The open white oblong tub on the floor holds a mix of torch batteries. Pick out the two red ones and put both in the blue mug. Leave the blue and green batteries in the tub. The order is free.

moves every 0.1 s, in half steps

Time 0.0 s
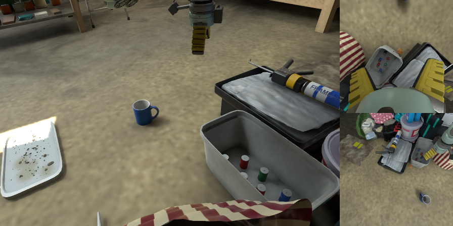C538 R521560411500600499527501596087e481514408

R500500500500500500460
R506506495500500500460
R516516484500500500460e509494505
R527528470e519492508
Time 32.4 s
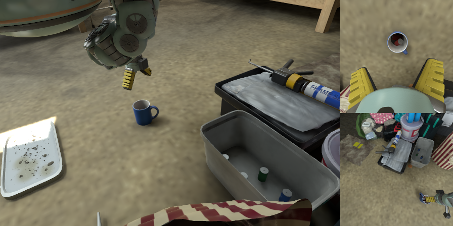C538 R462606443502600498555500584087e450550405

done
